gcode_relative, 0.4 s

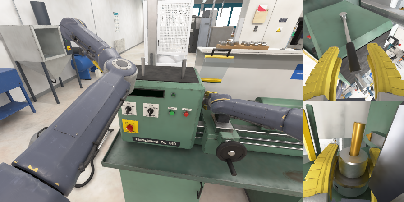R 934 -47 304, 90 17 -41, -40 -8 -91, 68. L 740 497 511, 55 -28 -79, 84 16 52, 62. Camera 105 31 719, 82 30 -49, 34 -94 0

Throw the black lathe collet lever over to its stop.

T1 G91 G1 X0.0 Y0.0 Z-0.6 A-0.4 B2.5 C0.0 S80.0
T2 G91 G1 X0.0 Y0.1 Z0.0 A0.0 B0.0 C0.0 S60.5
